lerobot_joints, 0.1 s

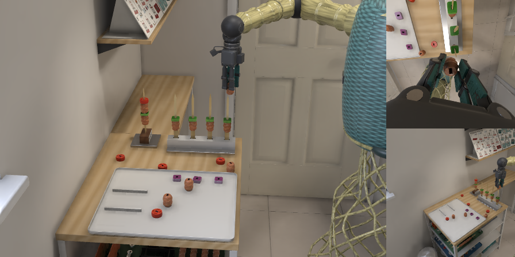R joints 88 54 91 122 88 90 82, 618 -192 308, 1 0 -100, -24 -97 0, 31. Torso joints 825. Base. Camera 287 1757 1049, 22 -88 -43, -97 -24 0
{"j1.pos": 87.6, "j2.pos": 54.4, "j3.pos": 91.2, "j4.pos": 122.4, "j5.pos": 88.0, "j6.pos": 90.0, "j7.pos": 81.7, "grip.pos": 28, "t1.pos": 825.2, "forward.pos": 0.0, "left.pos": 0.0, "turn_left.pos": 0.0}

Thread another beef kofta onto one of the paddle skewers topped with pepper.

{"j1.pos": 87.5, "j2.pos": 55.0, "j3.pos": 90.9, "j4.pos": 121.1, "j5.pos": 88.3, "j6.pos": 89.8, "j7.pos": 79.9, "grip.pos": 20, "t1.pos": 825.2, "forward.pos": 0.1, "left.pos": 0.0, "turn_left.pos": 0.0}
